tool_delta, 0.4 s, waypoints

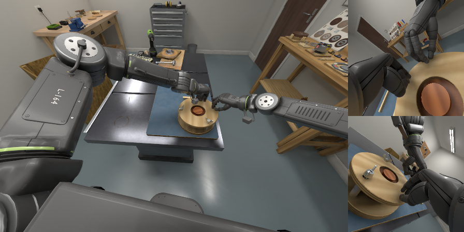R 201 414 386, -31 91 27, -69 -41 59, 4, tips 13 32 104, 17 48 105, 3 49 105, -11 49 103, -23 51 92. L 151 410 436, 22 97 13, -84 26 -49, 0, tips 17 -37 67, 14 -43 105, 5 -37 62, -8 -34 56, -19 -33 50. Base. Camera 517, 0 78 63, 100 0 0

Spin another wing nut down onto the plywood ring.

R500498506500500500517t499483503m500500500r500500500l500500500 L560545456500502510500t500500500i500503499m500500500r500500500l500500500 B500500500
